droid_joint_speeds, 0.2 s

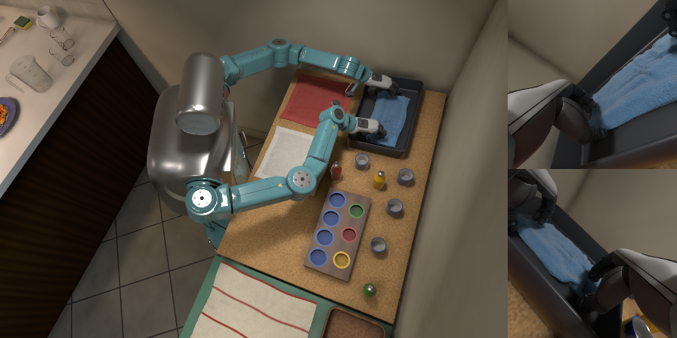R joints 85 -10 -86 60 24 -75 88, 642 105 835, 21 8 -97, 97 -15 20, 46, tips 15 16 124, 21 77 125, 4 77 126. L joints 75 41 -64 76 41 -50 30, 714 283 836, 21 8 -97, -97 15 -20, 47, tips 15 -16 124, 21 -78 125, 4 -77 125. Torso joints 214. Base. Camera 440 -573 1984, -19 44 -88, 98 1 -21

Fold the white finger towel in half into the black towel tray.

[0.02, -0.03, 0.09, -0.08, 0.16, 0.00, -0.14, 0.52, 0.000, 0.000, 0.000, 0.000, -0.005, -0.002, 0.000, 0.000, 0.000, 0.07, -0.04, 0.00, -0.09, 0.16, -0.15, -0.09, 0.52, 0.000, 0.000, 0.000, 0.000, 0.007, 0.000, 0.000, 0.000, 0.000, 0.000, 0.000, 0.000, 0.00]
